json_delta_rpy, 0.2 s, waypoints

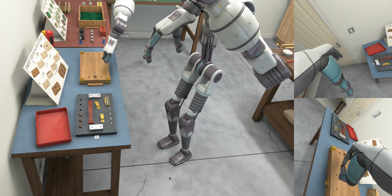R 537 -331 905, 18 -20 -96, 74 67 0, 1, tips 24 41 133, 27 70 136, 8 55 82. L 646 427 1416, 0 0 -100, -100 0 0, 119, tips 21 14 152, 30 -130 154, 6 -130 154. Base. Camera 1181 1108 1906, -45 -63 -64, -86 51 10

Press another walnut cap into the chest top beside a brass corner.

{"right": {"position": {"x": 9.5, "y": -32.8, "z": -4.0}, "rotation": {"roll": 0.0, "pitch": 0.0, "yaw": -9.0}, "grip": 0.00, "thumb": {"thumb_x": 0.4, "thumb_y": 3.5, "thumb_z": -1.5}, "index": {"index_x": 1.1, "index_y": -3.8, "index_z": -2.6}, "middle": {"middle_x": 0.0, "middle_y": 0.0, "middle_z": -0.1}}, "left": {"position": {"x": -0.2, "y": 0.5, "z": -0.4}}, "base": {"forward": 0.0, "left": 0.2, "turn_left": 0.0}}
